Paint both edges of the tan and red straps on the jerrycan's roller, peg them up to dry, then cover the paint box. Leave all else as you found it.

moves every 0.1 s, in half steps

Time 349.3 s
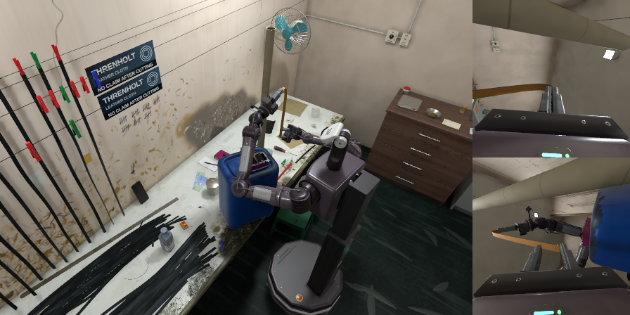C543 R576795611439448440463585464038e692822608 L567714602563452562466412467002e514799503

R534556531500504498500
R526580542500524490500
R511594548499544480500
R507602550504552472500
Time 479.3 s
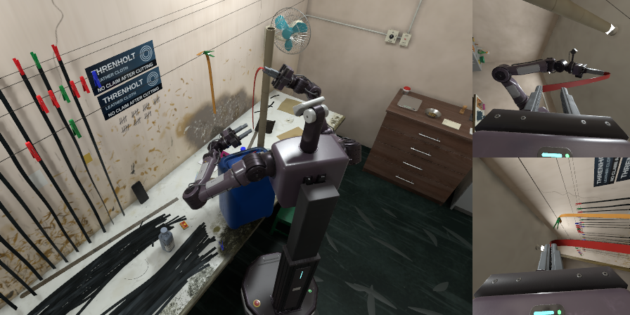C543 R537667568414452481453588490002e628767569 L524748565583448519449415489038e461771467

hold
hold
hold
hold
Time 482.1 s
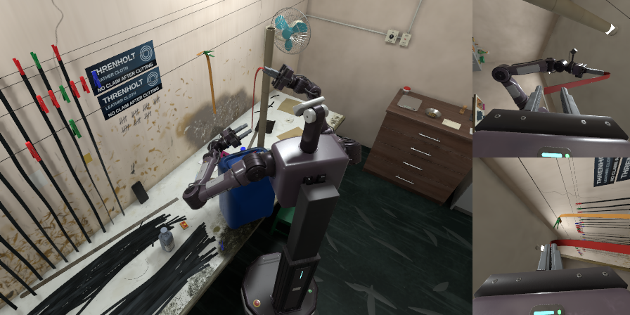C543 R537667568414452481453588490002e628767569 L524748565583448519449415489038e461771467

L451554487500498500500
L431556490494484501500
L420550494488470502500
L412552495486462502500
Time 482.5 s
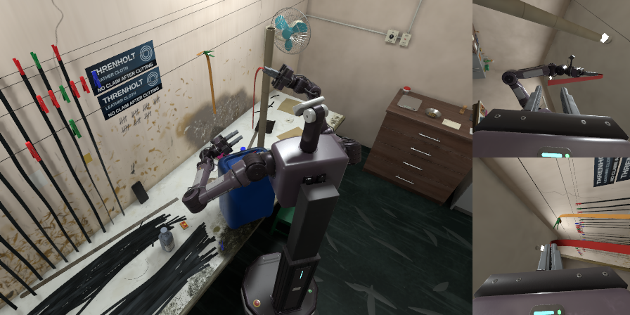C543 R537667568414452481453588490002e628767569 L510759564581450531451414487038e461769458

L404556496484456502500
L400560495480454497500
L400560493479452495500
L398564493479450493500
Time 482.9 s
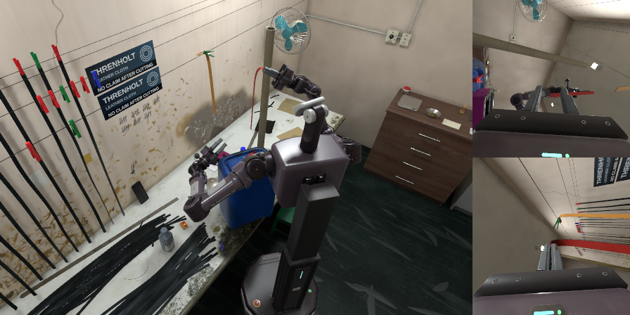C543 R537667568414452481453588490002e628767569 L487772563564456563456412484038e465766445

L398568491477448490500
L401568487476448486500
L401572485476446484500
L405574484476446482500
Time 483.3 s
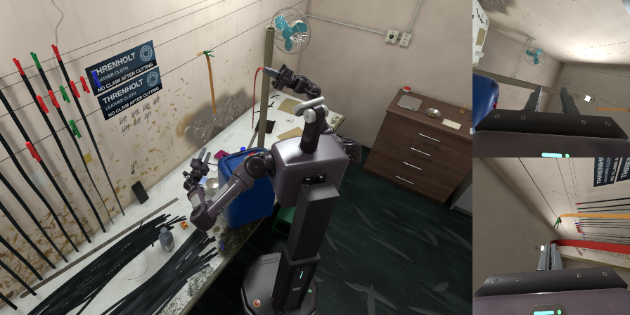C543 R537667568414452481453588490002e628767569 L464788561529466589454413482038e473768435

L410576480475446478500
L414578477474446474500
L423578474476446472500
L432578471476448472500
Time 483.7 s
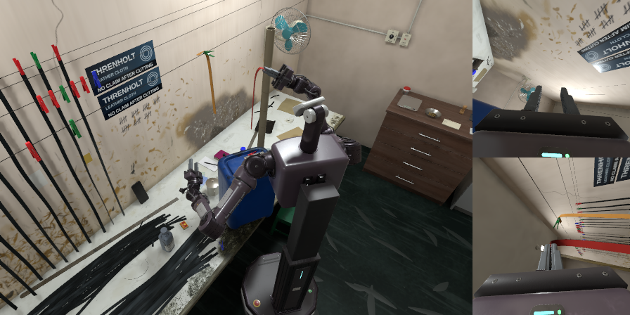C543 R537667568414452481453588490002e628767569 L445805556485483597447418478038e483774429

L440580471476450470500e533524493
L448580470479450466500e533526497
L454580467479452464500
L463584462477452462500
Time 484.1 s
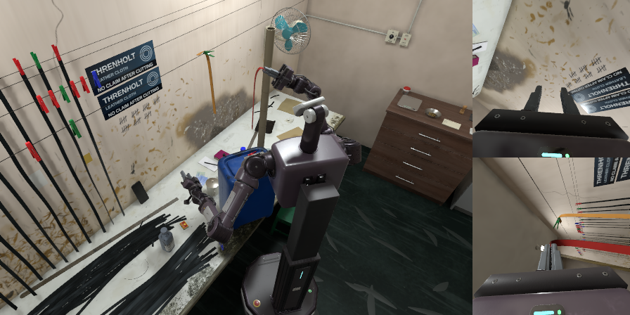C543 R537667568414452481453588490002e628767569 L432822549449508586437428469038e491779428

L472586459477452462500
L482584459478456460500
L492584460478458458500
L502586458478460456500
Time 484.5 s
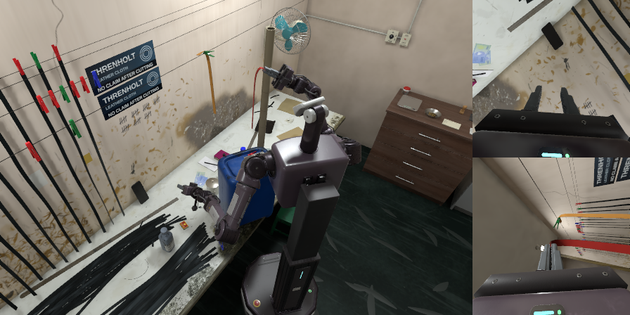C543 R537667568414452481453588490002e628767569 L427841541431539561430443457038e498787431

L511590455479462454500
L521590453477464452500
L533590454477466450500
L541590454475472450500
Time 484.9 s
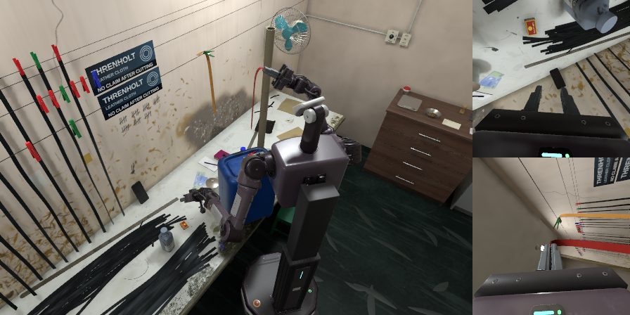C543 R537667568414452481453588490002e628767569 L431861531439572532426461445038e504794437

L549588455475476450500
L561586455476482448500
L569584456474488447500
L580584455472494447500
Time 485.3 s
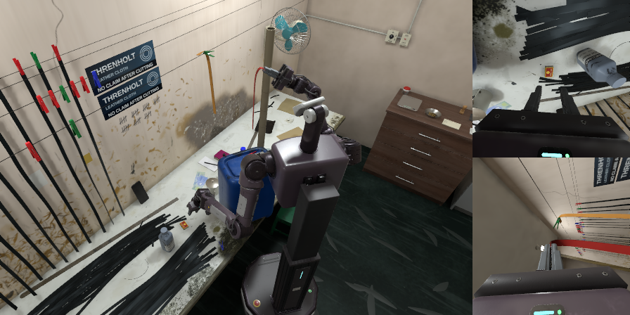C543 R537667568414452481453588490002e628767569 L444880521469595508422480440038e514803448

L587584457472500447500
L591580457472508447500
L591574459471516451500
L593572461471526453500
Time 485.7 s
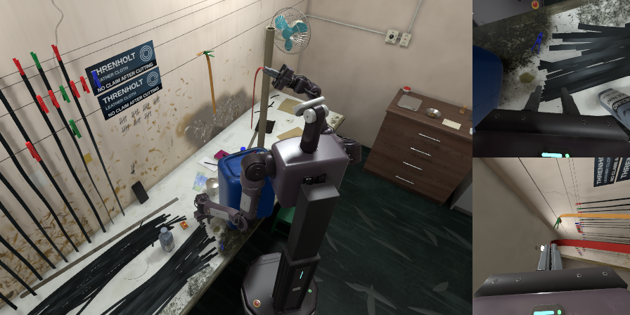C543 R537667568414452481453588490002e628767569 L464898512507599486415499447038e518808464

L591568461472530457500
L572552468478528468500
L550536475485524478500
L528520486492514489500
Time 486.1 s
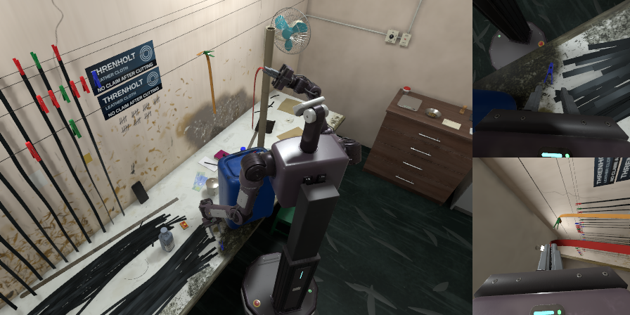C543 R537667568414452481453588490002e628767569 L480910505527590466407514465038e513808472

hold
L500502498
hold
hold
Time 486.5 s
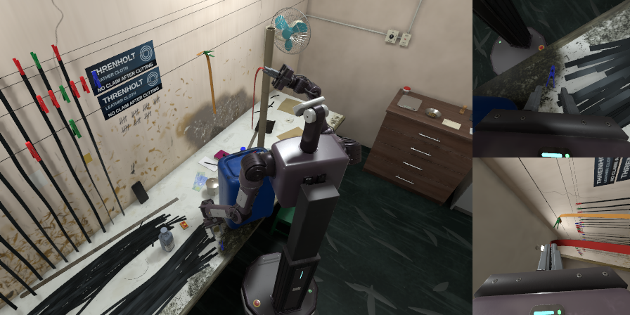C543 R537667568414452481453588490002e628767569 L481910504527590465407515467038e512808473

hold
hold
hold
L505516497500500500494
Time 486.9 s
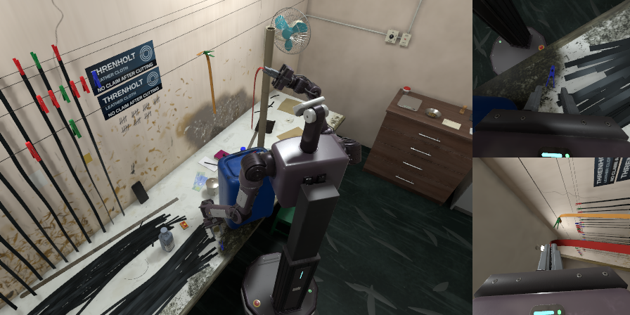C543 R537667568414452481453588490002e628767569 L481910504527590465407515467038e512808472

L509530493
L511540494
L511544494
L509540491500502500500
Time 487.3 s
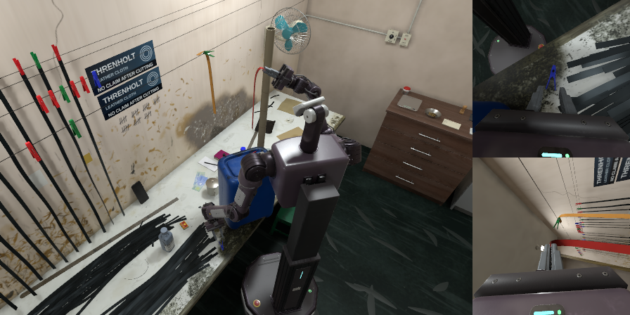C543 R537667568414452481453588490002e628767569 L483918503527589464407515467032e509808475

L509534491
L505528495
L505524495
L505518495
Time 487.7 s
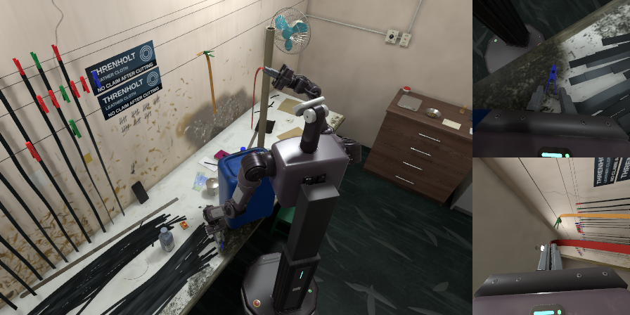C543 R537667568414452481453588490002e628767569 L484925502527589464407515468032e506807480

L505512495
hold
hold
L500502498
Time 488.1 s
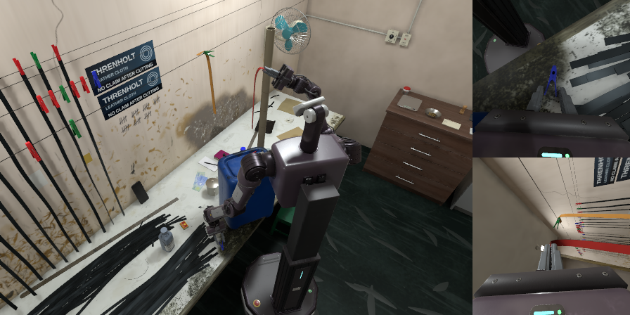C543 R537667568414452481453588490002e628767569 L484926501527589464407515468032e505807480

hold
hold
hold
hold
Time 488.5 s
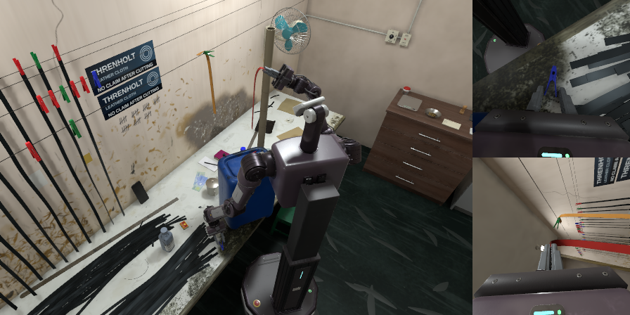C543 R537667568414452481453588490002e628767569 L484926501527589464407515468031e505807480

L500502500
hold
L500504500
hold
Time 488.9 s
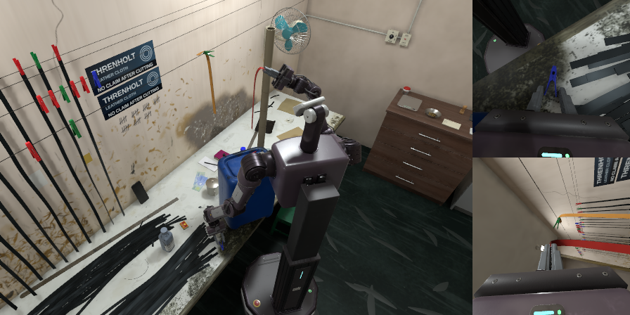C543 R537667568414452481453588490002e628767569 L484926501527589464407515467031e505807481

hold
hold
hold
hold
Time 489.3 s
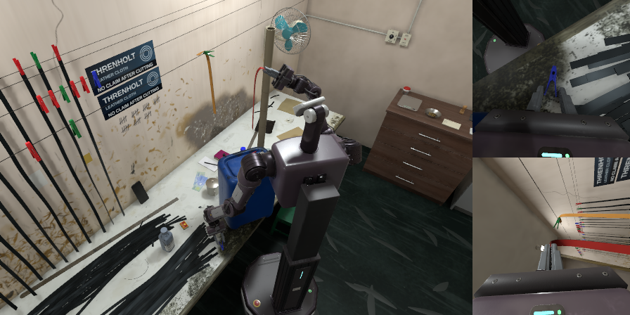C543 R537667568414452481453588490002e628767569 L484926501527589464407515467031e505807481

L500504500502500500476
hold
hold
hold
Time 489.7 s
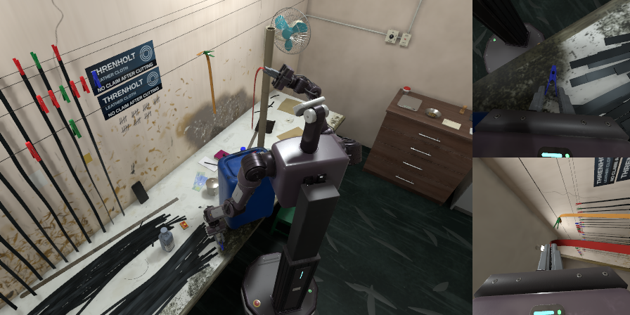C543 R537667568414452481453588490002e628767569 L484926501527589464407515468021e505807481

hold
hold
hold
hold
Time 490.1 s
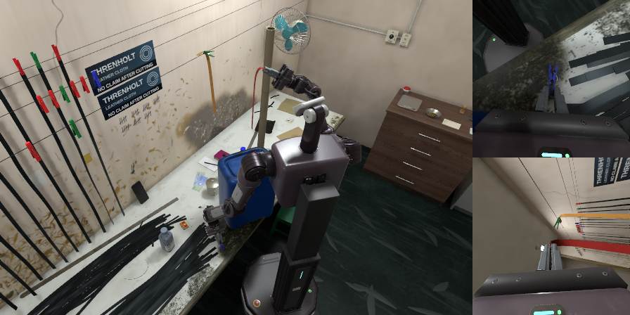C543 R537667568414452481453588490002e628767569 L484926501526590464407515468011e505807481

L503486494
L499464494502500498500
L484444498515506496500
L471432504528512492500
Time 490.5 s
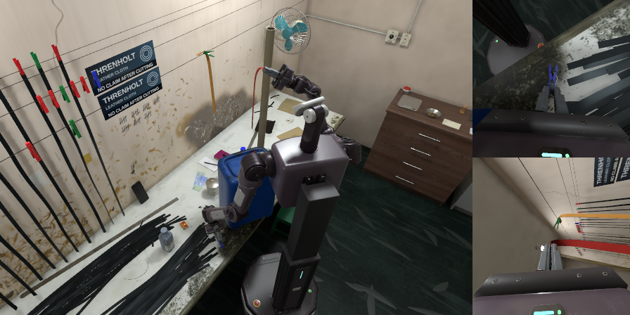C543 R537667568414452481453588490002e628767569 L482919501527591468406518470011e509808472

L458420510531510497500
L451414519532506505500
L449412527528500514500
L451412531525494522500
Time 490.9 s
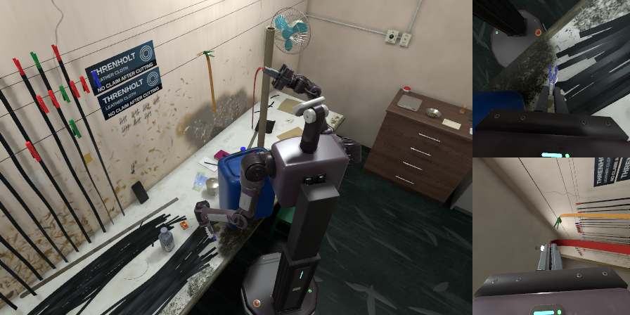C543 R537667568414452481453588490002e628767569 L472900506522597489404520479011e518808465

L452410537522488530500
L451410545521484534500
L450412549521482536500
L452412551519482537500
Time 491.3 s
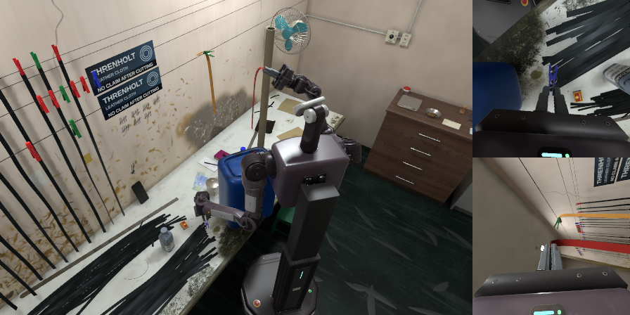C543 R537667568414452481453588490002e628767569 L461880515498600506404500470011e526808461

L453410554519480537500
L455408556521480538500
L457408554523480534500
L460408553524482530500
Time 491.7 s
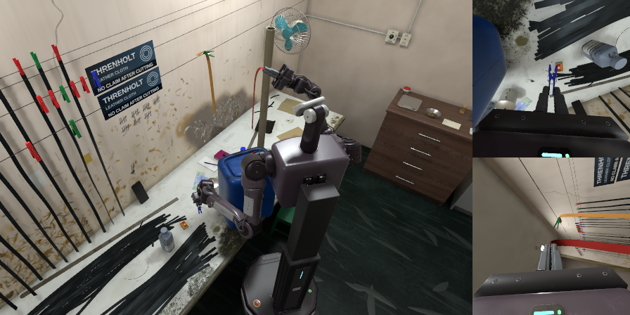C543 R537667568414452481453588490002e628767569 L451859527470594518413481454011e522804449

L462408553524482528500
L462408553524482526500
L462408551525482522500
L464408549526482518500
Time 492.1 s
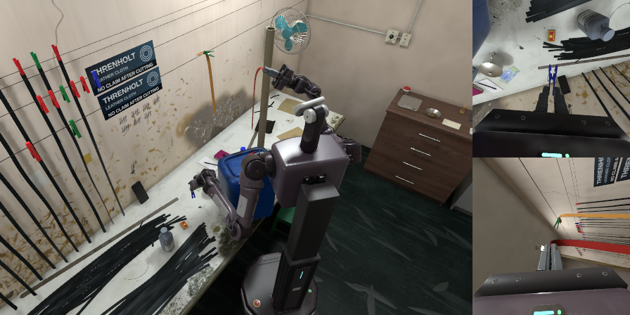C543 R537667568414452481453588490002e628767569 L442838539450582529425475439011e511800444

L466406549528484514500
L467406548528484512500
L472420538525486508500
L482442528519490505500
